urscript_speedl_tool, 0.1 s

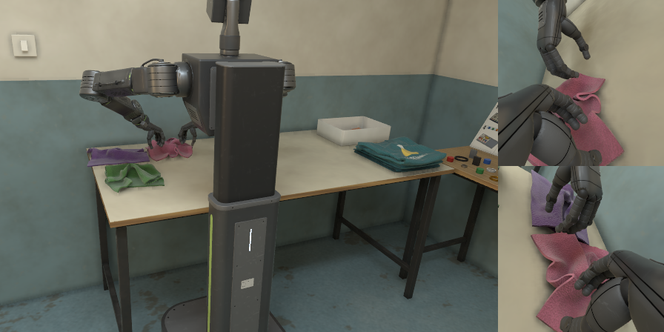R -248 588 1805, -5 100 1, -96 -5 28, 35, tips 13 16 104, 18 63 105, 3 64 105, -10 64 102, -23 66 92. L -377 589 1742, 4 100 3, -71 5 -70, 35, tips 13 -16 104, 18 -63 105, 4 -64 105, -11 -64 102, -24 -65 92. Base. Camera 658, 2 36 93, 100 -6 0

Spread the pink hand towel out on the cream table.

speedl(in_tool([-0.006, 0.002, 0.008, 0.00, 0.03, -0.04]), a=5) # right
rq_move(144) # right
set_thumb([0.000, 0.000, 0.000]) # right
set_index([0.000, 0.000, 0.000]) # right
set_middle([0.000, 0.000, 0.000]) # right
set_ring([0.000, 0.000, 0.000]) # right
set_little([0.000, 0.000, 0.000]) # right
speedl(in_tool([0.000, -0.008, 0.010, 0.02, 0.03, 0.06]), a=5) # left
rq_move(145) # left
set_thumb([0.000, 0.000, 0.000]) # left
set_index([0.000, 0.000, 0.000]) # left
set_middle([0.000, 0.000, 0.000]) # left
set_ring([0.000, 0.000, 0.000]) # left
set_little([0.000, 0.000, 0.000]) # left
set_base([0.000, 0.000, 0.00])
